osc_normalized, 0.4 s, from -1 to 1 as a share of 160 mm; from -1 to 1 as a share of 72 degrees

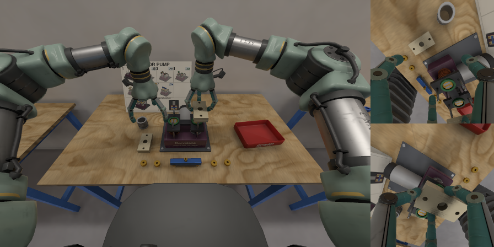R 530 -59 208, 1 0 -100, -100 -1 -1, 56, tips 0 -33 145, 32 17 146, -34 17 146. L 499 143 193, 1 0 -100, 100 1 1, 128, tips 0 72 147, 62 -36 146, -62 -36 147. Base. Head 0 45. Camera 108 2 529, 70 0 -71, 0 -100 0

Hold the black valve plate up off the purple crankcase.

[-0.071, -0.461, -0.179, -0.001, 0.004, 0.000, 0.43, 0.000, 0.000, 0.000, 0.000, 0.000, 0.000, 0.010, 0.010, 0.003, -0.057, -0.512, 0.039, 0.000, 0.000, 0.000, -0.80, 0.000, 0.000, 0.000, 0.000, 0.000, 0.000, 0.000, 0.000, 0.000, 0.000, 0.000, 0.000, 0.000, 0.000]
